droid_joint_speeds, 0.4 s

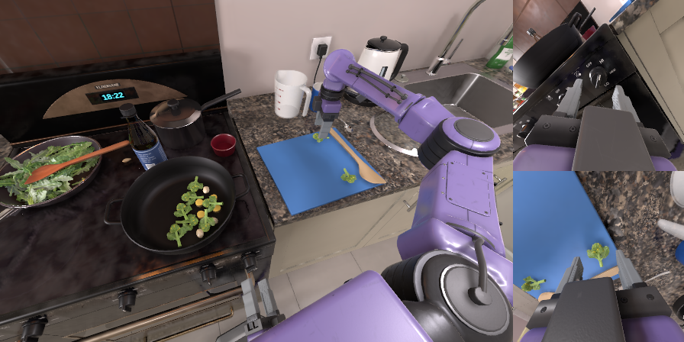R joints 96 64 85 69 -51 -112 -23, 558 -495 967, 0 0 -100, 90 -44 0, 61. L joints -12 12 94 105 106 -90 65, 238 -90 848, 99 -17 0, -11 -63 -77, 56. Torso joints 735. Base. Head -26 50. Camera 119 -34 1447, 58 -28 -77, -44 -90 0

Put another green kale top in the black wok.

[-0.08, -0.01, -0.02, 0.00, -0.07, 0.14, -0.06, 0.36, 0.00, 0.00, 0.00, 0.00, 0.00, 0.00, 0.00, 0.40, 0.000, 0.000, 0.000, 0.000, 0.00, 0.00]
